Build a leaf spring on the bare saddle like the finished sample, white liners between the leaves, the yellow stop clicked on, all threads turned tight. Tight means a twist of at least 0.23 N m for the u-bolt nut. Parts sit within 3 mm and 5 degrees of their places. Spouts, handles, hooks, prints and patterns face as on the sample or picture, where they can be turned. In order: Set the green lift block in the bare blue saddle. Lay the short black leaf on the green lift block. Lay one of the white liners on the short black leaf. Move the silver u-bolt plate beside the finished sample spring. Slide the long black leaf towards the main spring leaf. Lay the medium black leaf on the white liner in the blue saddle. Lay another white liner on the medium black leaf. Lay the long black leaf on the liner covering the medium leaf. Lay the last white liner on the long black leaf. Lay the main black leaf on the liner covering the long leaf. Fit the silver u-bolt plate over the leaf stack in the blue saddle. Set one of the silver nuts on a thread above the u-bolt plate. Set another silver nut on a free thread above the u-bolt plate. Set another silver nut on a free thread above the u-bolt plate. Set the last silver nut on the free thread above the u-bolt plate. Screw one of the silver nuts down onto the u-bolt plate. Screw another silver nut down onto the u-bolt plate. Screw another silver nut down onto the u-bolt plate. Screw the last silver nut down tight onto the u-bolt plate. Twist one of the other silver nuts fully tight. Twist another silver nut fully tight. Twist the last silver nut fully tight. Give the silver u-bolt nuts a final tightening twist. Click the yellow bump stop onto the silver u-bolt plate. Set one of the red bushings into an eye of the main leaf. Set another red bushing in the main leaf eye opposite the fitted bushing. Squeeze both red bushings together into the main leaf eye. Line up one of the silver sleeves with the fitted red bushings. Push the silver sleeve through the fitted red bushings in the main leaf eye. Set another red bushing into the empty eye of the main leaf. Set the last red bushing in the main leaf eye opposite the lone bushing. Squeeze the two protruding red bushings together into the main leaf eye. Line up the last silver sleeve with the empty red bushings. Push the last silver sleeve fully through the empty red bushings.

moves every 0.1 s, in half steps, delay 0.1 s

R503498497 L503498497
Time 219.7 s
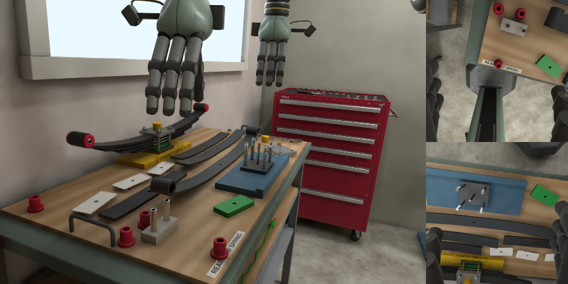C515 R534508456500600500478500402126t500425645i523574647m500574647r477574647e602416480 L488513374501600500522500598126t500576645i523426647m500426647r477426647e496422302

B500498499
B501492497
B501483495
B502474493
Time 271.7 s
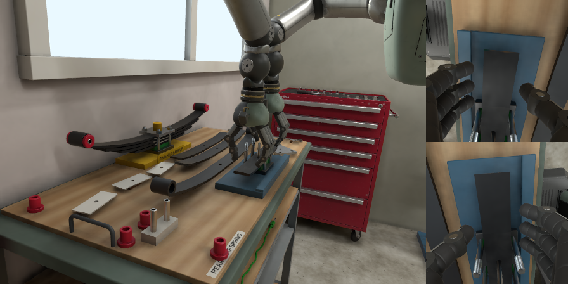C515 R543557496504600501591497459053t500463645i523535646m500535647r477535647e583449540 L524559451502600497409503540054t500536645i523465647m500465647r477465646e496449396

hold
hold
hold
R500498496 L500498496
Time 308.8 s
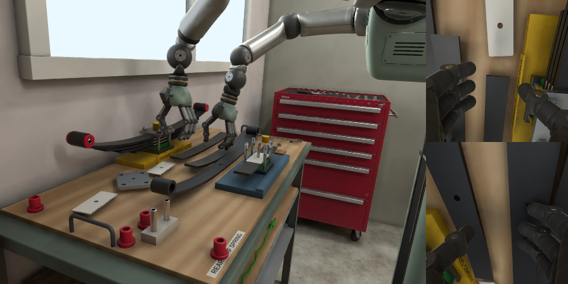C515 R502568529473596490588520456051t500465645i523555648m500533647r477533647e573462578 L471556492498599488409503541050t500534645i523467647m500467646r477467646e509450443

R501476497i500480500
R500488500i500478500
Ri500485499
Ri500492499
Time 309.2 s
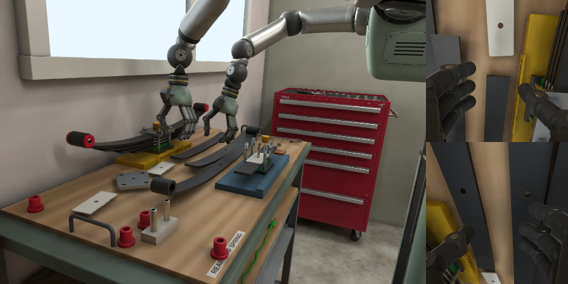C515 R502564529473596489587520456051t500465645i523539647m500533647r477533647e573460578 L471555492498599488409503541050t500534645i523467647m500467646r477467646e509450443

hold
R502498499500498500500
R493498503500488500500
R483498510500478500500
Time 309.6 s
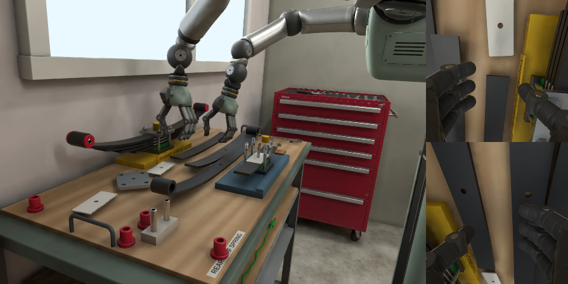C515 R502564529473596489588520457051t500465645i523534646m500533647r477533647e573460578 L471555492498599488409503541050t500534645i523467647m500467646r477467646e509450443

R470498516500464500500
R461498520500454500500
R462498522502452499500
R465498520500456500500e472494467
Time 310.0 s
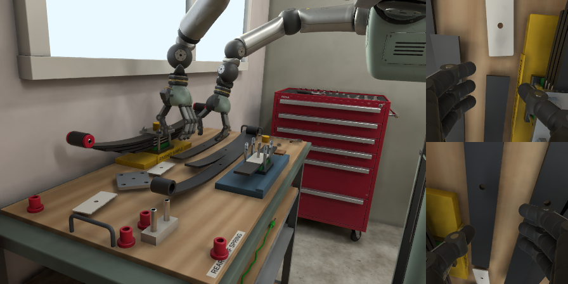C515 R494564533478596482597520484051t500465645i523534646m500533647r477533647e570459574 L471555492498599488409503541050t500534645i523467647m500467646r477467646e509450443

R475498513501468502500
R485496507501482502500
R496498502500492500500
R501498502
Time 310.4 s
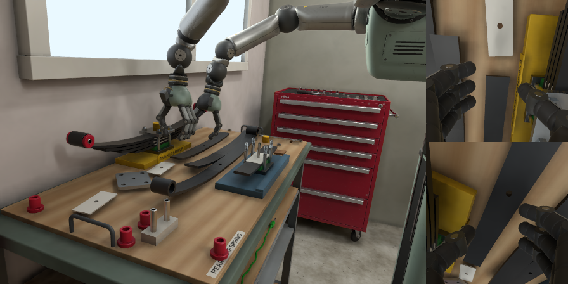C515 R489564536482596478598520505051t500465645i523534646m500533647r477533647e567458570 L471556492498599488409503541050t500534645i523467647m500467646r477467646e509450443

hold
hold
hold
R493508499
R483518497
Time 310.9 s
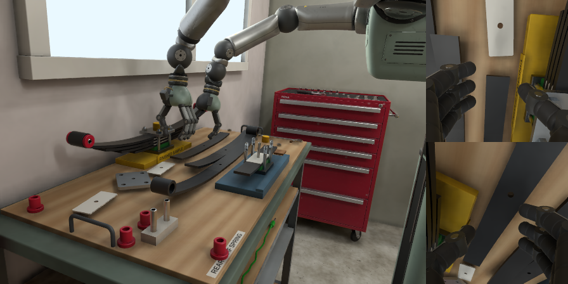C515 R489564536482596478598520506051t500465645i523534646m500533647r477533647e567458570 L471555492498599488409503541050t500534645i523467647m500467646r477467646e509450443

R480526496499500503500
R483526497
R492524497
R501520497
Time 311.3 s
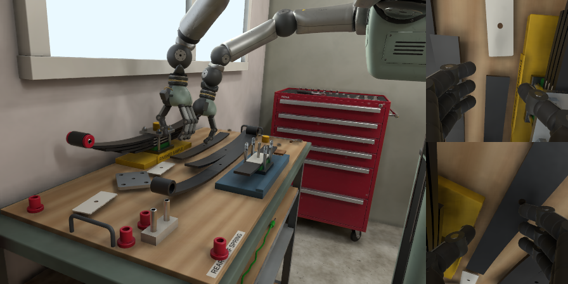C515 R484570536481595477598521506051t500465645i523534646m500533647r477533647e564464565 L471556492498599488409503541050t500534645i523467647m500467646r477467646e509450443

R504514498
R504516498
Ri500502502
hold
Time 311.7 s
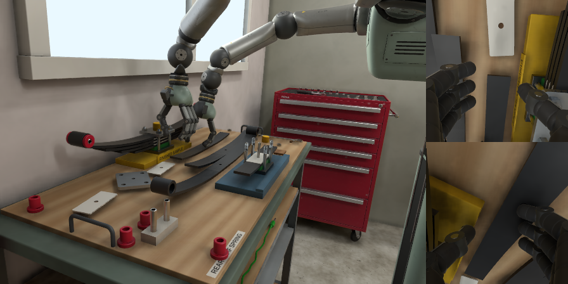C515 R485572536481596478598520505051t500465645i523531644m500533647r477533647e563465564 L471555492498599488409503541050t500534645i523467647m500467646r477467646e509450443

R504512498i500504503
R507512497i500505504
R509512496i500506504
R508512494i500508504
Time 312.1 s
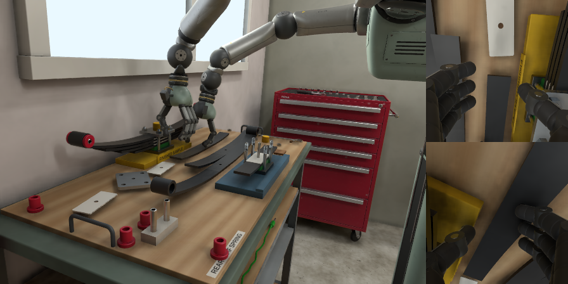C515 R485572536481596478598520505050t500465645i523528645m500533647r477533647e564464565 L471556492498599488409503541050t500534645i523467647m500467646r477467646e509451443

R510512493i500510504
R510512493i500512504
R512512492i500514504
R512512492i500516504
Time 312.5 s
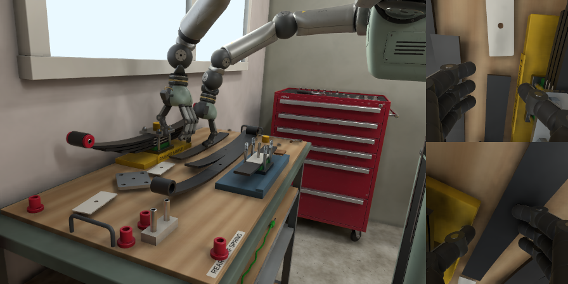C515 R486572535481596478598521506050t500465645i523526645m500533646r477533647e564464566 L471555492498599488409503541050t500534645i523467647m500467646r477467646e509450443

R513512490i500519504m500501500
R513512490i500521504
R516512491i500523504
R516512491i500524503
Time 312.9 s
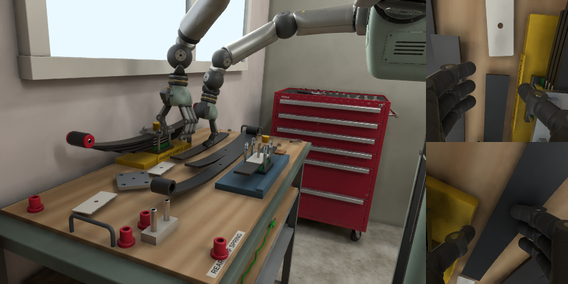C515 R487572535480596478598521506050t500465645i523525645m500533646r477533647e565464567 L471555492498599488409503541050t500534645i523467647m500467646r477467646e509450443

R516512491i500526503
R514510492i500528503
R513504494i500529503
R511494495i500529502
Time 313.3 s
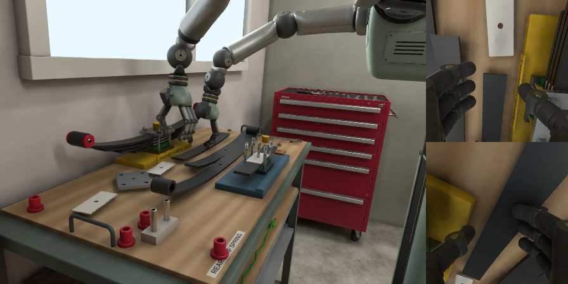C515 R488572534480596478598521506050t500465645i523528646m500533646r477533647e565463568 L471555492498599488409503541050t500534645i523467647m500467646r477467646e509450443

R510480498i500528501
R508468499i500525500
R503466501i500503499
R500474500i500484499
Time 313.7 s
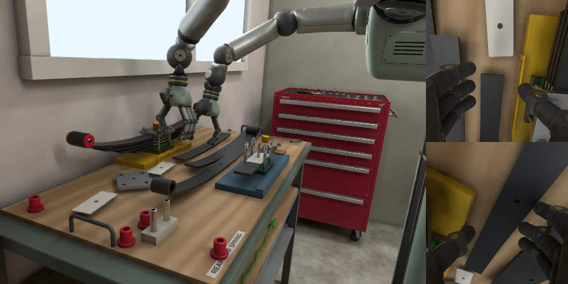C515 R488567534481596477598521506051t500465645i523555648m500533646r477533647e566459570 L471555492498599488409503541050t500534645i523467647m500467646r477467646e509450443

Ri500480499
Ri500484499
R502498499
hold
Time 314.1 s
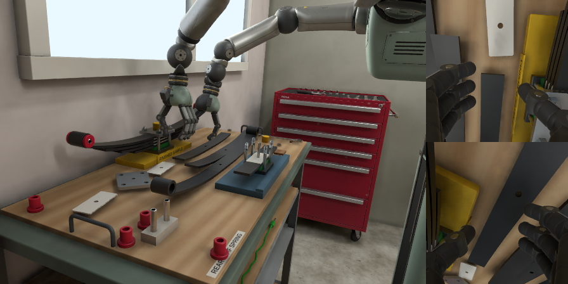C515 R488565534481595477598521505050t500465645i523536647m500533646r477533647e566459570 L471555492498599488409503541050t500534645i523467647m500467646r477467646e509450443

R503496503 L504500500
R511492515503506497500 L511504510
R519488533506512493500 L521508521503500501500
R530482557511516491500 L529516535507500501500
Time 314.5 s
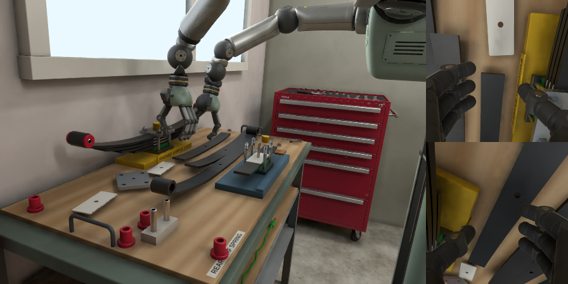C515 R490564536482596479598519503050t500465645i523534647m500533646r477533647e567457571 L472556493498599489409503541050t500534645i523467647m500467646r477467646e509451444

R539478572514522487500 L535522543507500501500
R543474581515526484500 L528532533504500500500
R547474589517526484500e507472506 L516534515504500500500
R547474590519528483500 L508524503
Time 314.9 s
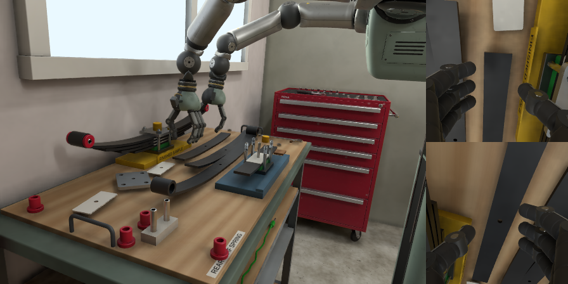C515 R498559553489599491599510487050t500465645i523533647m500533646r477533647e571451575 L478562501497600493409501541050t500534645i523467647m500467646r477467646e510456447

R545472589519528483500
R545472589516528482500
R544480583515526484500e501506502
R535510563514520487500e495528498
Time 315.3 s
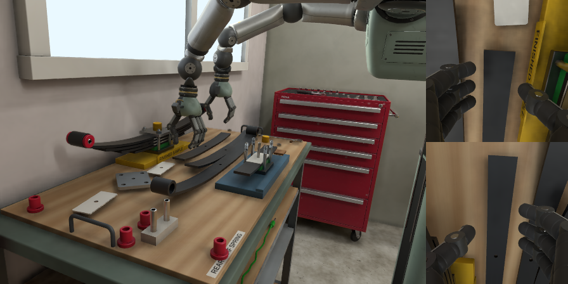C515 R508554574501600505594500467050t500465645i523533647m500533646r477533647e574448578 L478564501497600494409500541050t500534645i523467647m500467646r477467646e510456447

R524542539509514491500e486540489
R509552516505506496500
R503546503
R503524497
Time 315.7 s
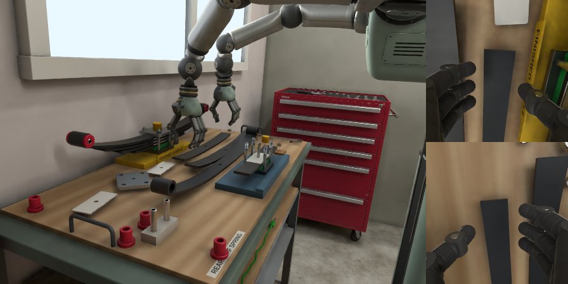C515 R512562582508599510591497459050t500465645i523533647m500533646r477533647e572455576 L478564502497600494409500541050t500534645i523467647m500467646r477467646e510457447

hold
R504498498
hold
R501500497 L501500497
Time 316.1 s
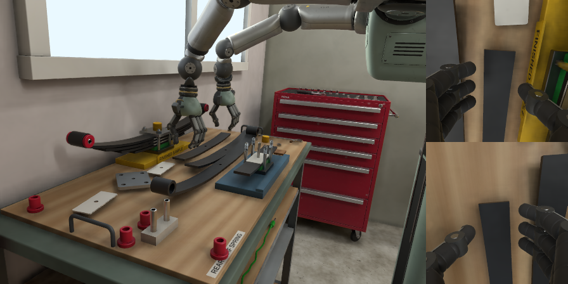C515 R512564582507599510591497459050t500465645i523533647m500533646r477533647e572456576 L478564502497600494409500541050t500534645i523467647m500467646r477467646e510457447

R501508497 L502508499
R500516496 L502518499
R500526496498500501500 L503528501500498500500
R498532496e495540489 L503534501502498499500
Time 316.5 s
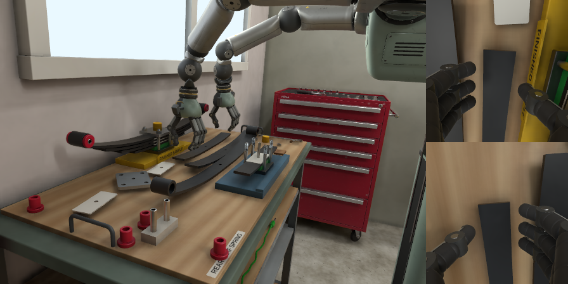C515 R511567581508599510591497459050t500465645i523533647m500533646r477533647e571459575 L478567502497600494409500541050t500534645i523467647m500467646r477467646e510459448

R502532499e496544491 L502534499
R504528498e495532489 L501530497
R504520498 L501522497
R502512499 L503512497e504524505
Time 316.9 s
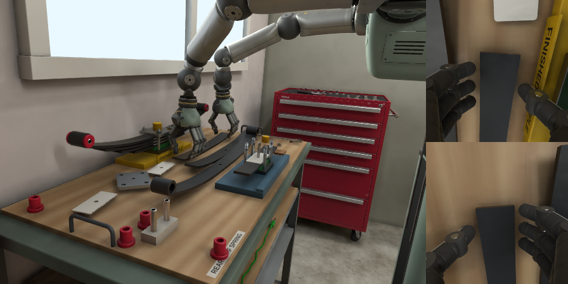C515 R511574581507599509591497459050t500465645i523533647m500533646r477533647e570465575 L478575502498600494409501541050t500534645i523467647m500467646r477467646e511464450

R504504498 L501504497
hold
hold
Rt500501500i500498500m500499500r500498500 Lt500499500i500502500m500501500r500501500
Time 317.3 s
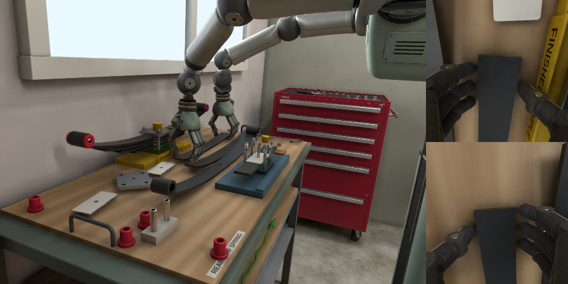C515 R511575581507599509591497459050t500465645i523533647m500533646r477533647e570465575 L478576502498600494409500541050t500534645i523467647m500467646r477467646e511466449

Rt500505500i500495500m500495500r500495500 Lt500495500i500505500m500505500r500504500
Ri500495500
Rt500505500i500494500m500495500 Lt500495500i500505500m500505500r500504500
Rt500499500i500494500m500495500r500495500 Lt500501500i500505500m500505500r500504500
Rt500499500i500499500m500499500r500495500 Lt500501500i500500499m500500501r500504500
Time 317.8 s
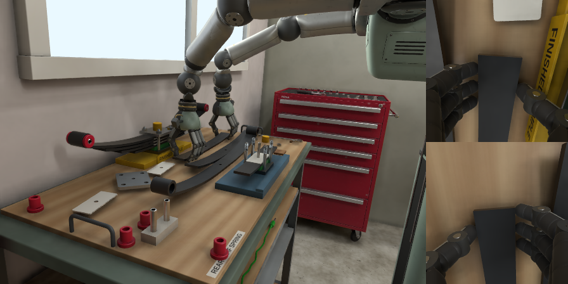C515 R512575581507599509591497459043t500467645i523528647m500528647r477530647e570465574 L478576502498600494409500541043t500532645i523472647m500472647r477471646e511466449

Rm500501500r500495500 Lm500499500r500504500
Rm500501500r500495500 Li500499500r500504500
Rr500495500 Lt500495499i500502500m500503499r500502500
Lt500485496i500508499m500509498r500507499
Rr500495500 Lt500475492i500513497m500514497r500512497
R500502500501500502500t500506499i500496499m500497499r500497499 Lt500474491i500514496m500515496r500514496
Rt500516496i500491498m500492498r500492498 Lt500474491i500515496m500515496r500515496
Rt500525492i500486496m500487497r500486496
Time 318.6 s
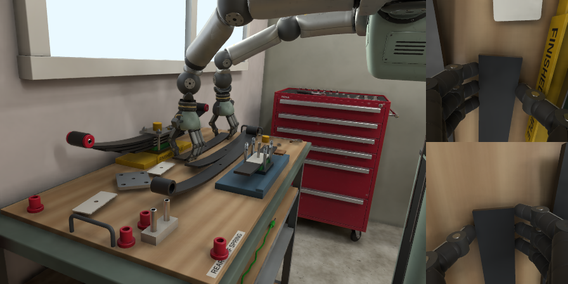C515 R511575581507599508591497460042t500468645i523528647m500528646r477528647e571465575 L478576502498600494409501541040t500530644i523473646m500473646r477473646e511466449

Rt500526491i500485496m500487497r500485496
Rt500526491i500484496m500486497r500484496
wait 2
R502480499 L504478498
R503456497 L503456497
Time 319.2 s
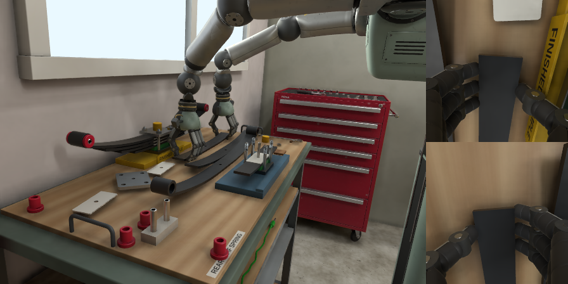C515 R511575581507599509591497460039t500470644i523526647m500527646r477526646e571465575 L478575502498600494409501541039t500530644i523473646m500473646r477473646e511465449

R507432490 L505432491
R515416480 L515418480
R528428459 L529430458
R538452439 L540452438
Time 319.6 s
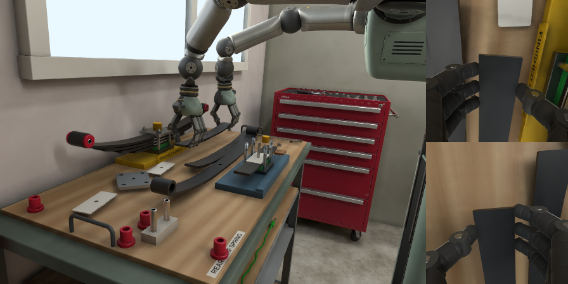C515 R514560577506599509591498459039t500470644i523526647m500526646r477526646e575455580 L481560498497600494409500541039t500530644i523473646m500473646r477473646e507454440

R545468425 L546468427
R548472421e510480508 L547474424
R550474421e501472497 L549476423
R552474420e496466491 L552474422
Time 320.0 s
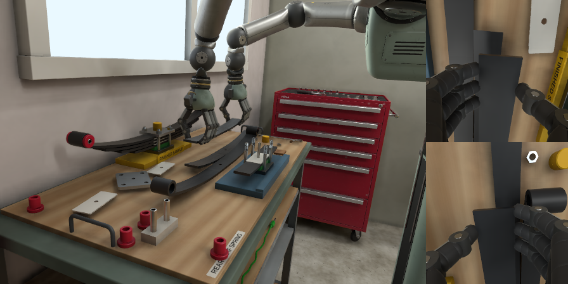C515 R524555561507599509591498459039t500470644i523526647m500526646r477526646e578449583 L490555482497600495409500541039t500530644i523473646m500473646r477473646e504449421

R552472420e497474493 L552472422
R552474422e493484490 L551474422499502498500
R551474422497502499500e486474480 L550474425
R550474421e485470476 L551474424
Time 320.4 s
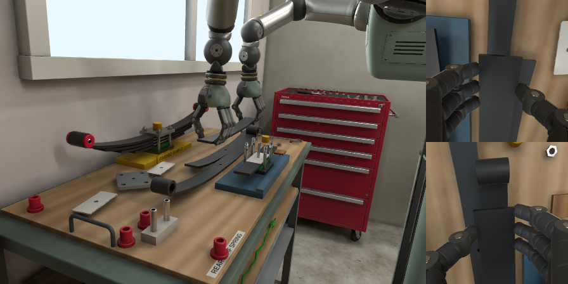C515 R535550543507599509591497459039t500470644i523526647m500526646r477526646e578443581 L501550464497600495409500541039t500530644i523473646m500473646r477473646e505445403

R552474420e481482473 L551474422
R550474421500500500500e479474468 L551476424
R551472422e476468461 L551474424
R550478425e476476461 L549478428
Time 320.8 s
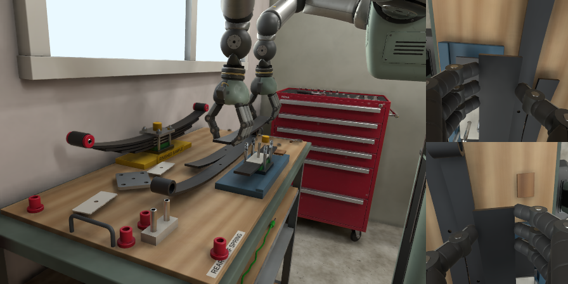C515 R545546528507599509591497459039t500470644i523526647m500526646r477526646e575439577 L511546449497600495409500541039t500530644i523473646m500473646r477473646e508443389

R537498442e477496469 L539496445
R523516463 L526516466
R510514484 L514514487
hold
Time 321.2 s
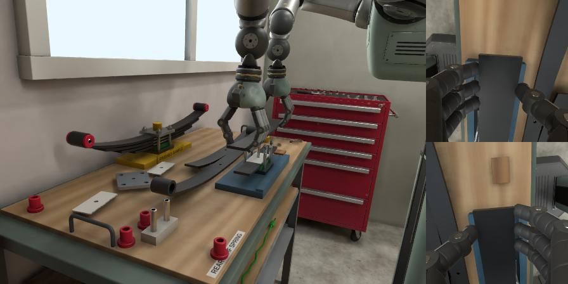C515 R552547517507599509591497459039t500470644i523526647m500526646r477526646e569438569 L517547438497600494409500541039t500530644i523473646m500473646r477473646e512445377

L502496505
L503496503
R504496498
R504500498500502500500 L503502503500502500500
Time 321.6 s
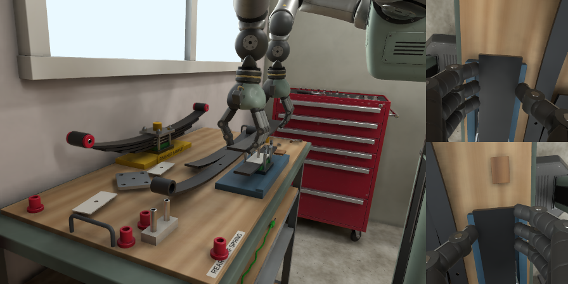C515 R552547517507599509591497459039t500470644i523526647m500526646r477526646e569438569 L517547438497600494409500541039t500530644i523473646m500473646r477473646e512445376

R504506500 L502508504
R503510501 L502510505e494502507
R503512501 L502512505e494502511
R503510501 L502510504e495506509
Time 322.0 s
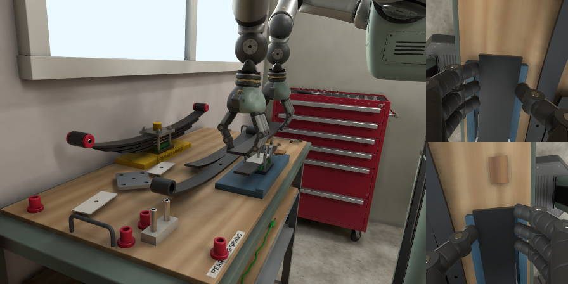C515 R553550517508599509591497458039t500470644i523526647m500526646r477526646e569440569 L517550438498600494409500542039t500530644i523473646m500473646r477473646e511446378

R503512501 L503512503e495508504
R502520499 L503520503e493514510
R502532499 L503532503e492516510
R501540502 L503540501e492524512
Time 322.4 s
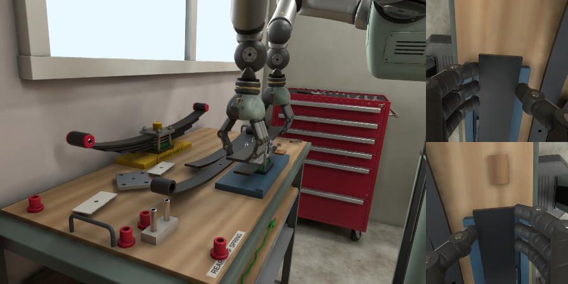C515 R553555517508599509591497458039t500470644i523526647m500526646r477526646e567444569 L517556438498600494409500542039t500530644i523473646m500473646r477473646e510449379

R503540501 L503540501e493524510
R504528498 L503528501e494514511
R503514501 L503514503
R503502501
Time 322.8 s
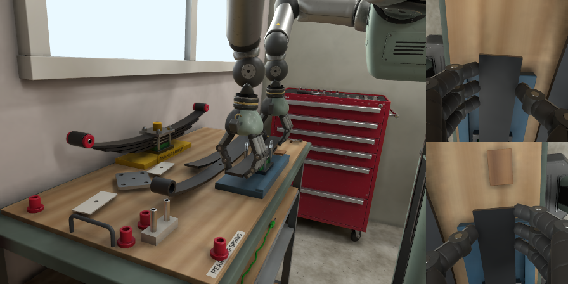C515 R552562517508599509591497458039t500470644i523526647m500526646r477526646e566449568 L517563438498600494409500542039t500530644i523473646m500473646r477473646e509453381

hold
hold
hold
R502500499t500513497i500492498m500493498r500493498 L503502501t500487496i500507498m500508498r500507498
Rt500499500i500499500m500499500r500499500 Lt500501500i500501500m500501500r500501500
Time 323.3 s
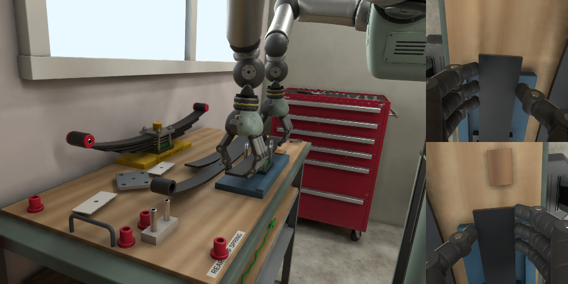C515 R553562517508599509591497458039t500469644i523526647m500527646r477526646e566449568 L517563438498600494409500542040t500530644i523473646m500473646r477473646e509453381

Ri500501500m500501500r500501500 L504500500i500499500m500499500r500499500
hold
Rt500500499i500501500m500501500r500501500 Lt500499500i500499500m500499500r500499500
Ri500501500m500501500r500501500 L503500501499500498500t500501500i500499500m500499500r500499500
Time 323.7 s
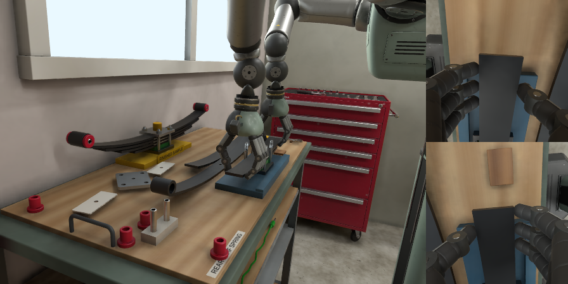C515 R552563517508599509591497458043t500467644i523528647m500528647r477528647e566449568 L517563439498600494409500542043t500532644i523471646m500472646r477472646e509453381

Rt500496500i500505500m500506500r500505500 Lt500504500i500494500m500494500r500494500
Rt500494501i500507500m500507500r500507500 Lt500506500i500493500m500493500r500493500
Li500495500m500495500
Rt500498500m500503500r500503500 Lt500502500r500497500
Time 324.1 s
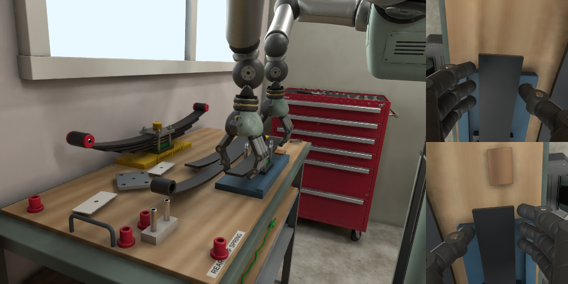C515 R552563517508599509591497458053t500463645i523534647m500534647r477534647e566449568 L517563439498600494409501542053t500537645i523466646m500466646r477466646e509453381

R503488503t500501500 L502482499
R503468503t500501500 L503454501
R503456501 L503450501
R503454501 L503472501
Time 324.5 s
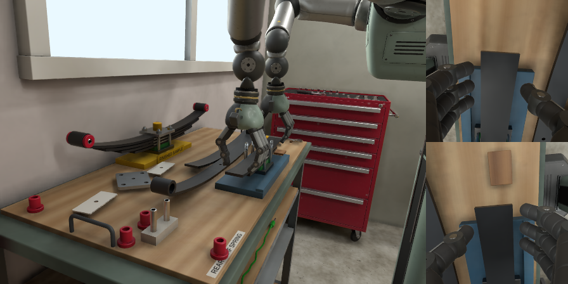C515 R552557517507599509591497458054t500463645i523535647m500535647r477535646e567445569 L517556438498600494409501542054t500537644i523465646m500466646r477465646e510450379

R504466500
R501484502
L503500501
hold
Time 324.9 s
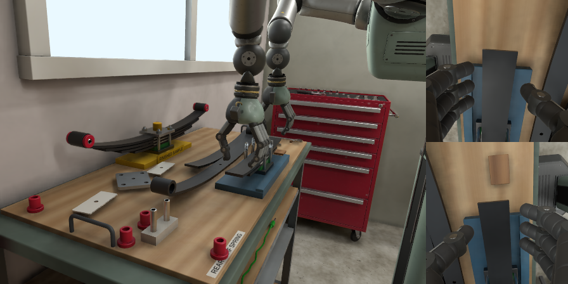C515 R552553517508599509591497458054t500463645i523535647m500535647r477535646e568442569 L517556438498600494409501542054t500537644i523465646m500466646r477465646e510449379

hold
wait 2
L503498503
hold
hold
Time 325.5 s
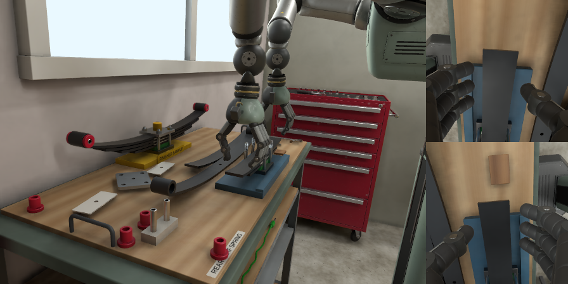C515 R553553517508599509591497458054t500463645i523535647m500535647r477535646e568442569 L518556439498600494409501542054t500537644i523465646m500466646r477465646e510449379

hold
Lt500501501i500496501m500497501r500496501
Lt500511504i500482502m500488503r500482502
Lt500522504i500461499m500475503r500461499
Lt500532501i500446488m500467500r500446488
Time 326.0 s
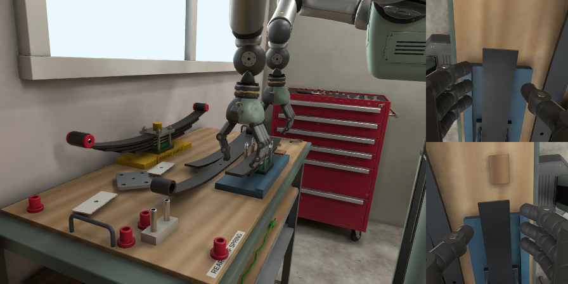C515 R553553517508599509591497458054t500463645i523535647m500535647r477535646e568442569 L518556439498600494409501542067t500542647i523455648m500458649r477455648e510449379

Lt500529497i500452482m500472497r500452482
Li500476488r500476488
Lt500510497i500488492r500488491
Li500493494r500493494
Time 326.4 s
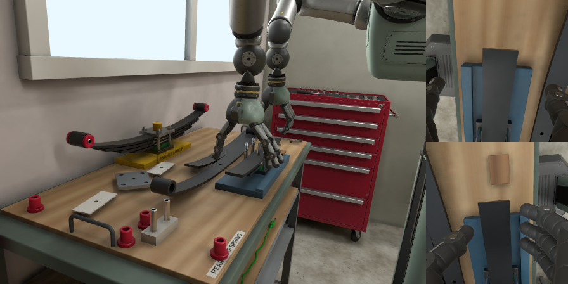C515 R553553517508599509591497458054t500463645i523535647m500535647r477535646e568442569 L518556439498600494409501542126t500572646i523404635m500427647r477404634e510449379

Li500494495
R505496511 L493498499
R506492528 L475496494
R507484550498500501500 L455496487503498501500
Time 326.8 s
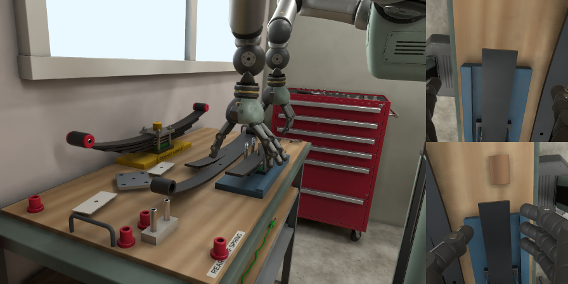C515 R553552519508599509591497458054t500463645i523535647m500535647r477535646e570442572 L516556438499600494409501542126t500575645i523398629m500426647r477398629e511449378

R508478571497500503500 L435494481503496501500
R509474588495500504500e573476570 L419494475502494499500e511494480
R511472596495500504500e584474570 L412494474502494499500e508492488
R510470601495500502500 L406494472501494502500
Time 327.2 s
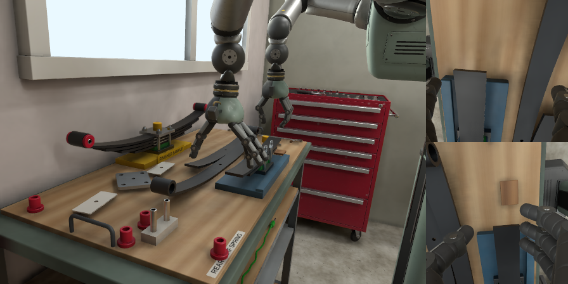C515 R554547535505600506591498458054t500463645i523535647m500535647r477535646e585437586 L500555434499600496408501539126t500576645i523398629m500426647r477398629e513448373

R510470601496500502500 L405492470501494502500
R509470601497500503500 L404492471502494499500
R510470599497500503500 L404494471502494499500
R510470594497500503500e580494532 L405494470501494502500
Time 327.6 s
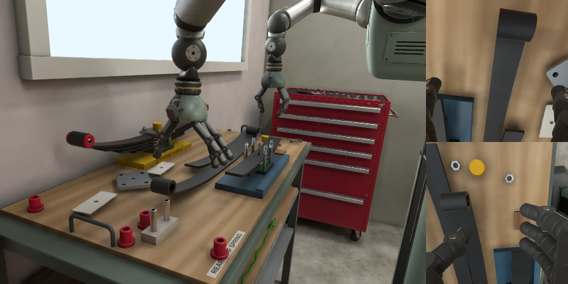C515 R555541558503600503591499458054t500463645i523535647m500535647r477535646e606435598 L478554427500600497406501535126t500576645i523398629m500426647r477398629e513449374

R508474582497500503500e564494521 L405494470501494502500
R506480563 L405494470503494501500
R505488540498500501500 L404492471501494502500
R503492521 L405494470501494502500
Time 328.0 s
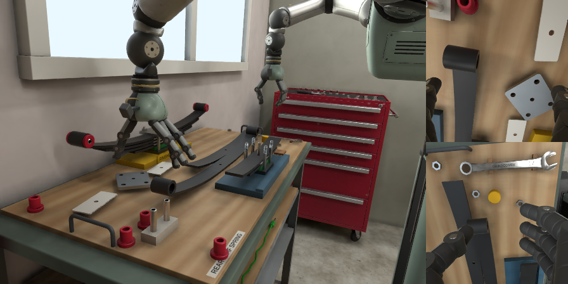C515 R557536574501600500591500458054t500463645i523535647m500535647r477535646e618435602 L456553421500600499405501531126t500576645i523398629m500426647r477398629e509449382

L408496471501494502500
L422512474501496502500t500496500m500503500
L449540484501498502500t500493500m500507500
L474556490t500490500m500510500e487566554
